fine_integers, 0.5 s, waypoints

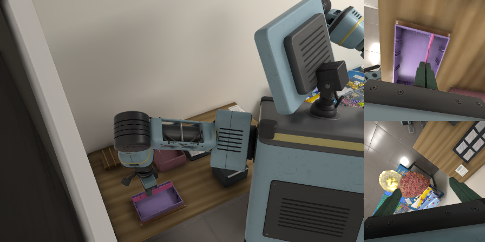R 485 10 457, 0 0 -100, 0 100 0, 110. L 14 562 71, 0 0 -100, 76 65 0, 1. Base. Camera -695 190 1075, 74 22 -63, 25 -97 -5
48492,1015,45655,34,-31403,-3,11000,1384,56214,7147,13220,28468,42,130,0,0,0

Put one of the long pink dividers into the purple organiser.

48478,1003,45678,33,-31403,-4,11000,1699,56058,6433,13206,28477,44,0,-6,-9,0
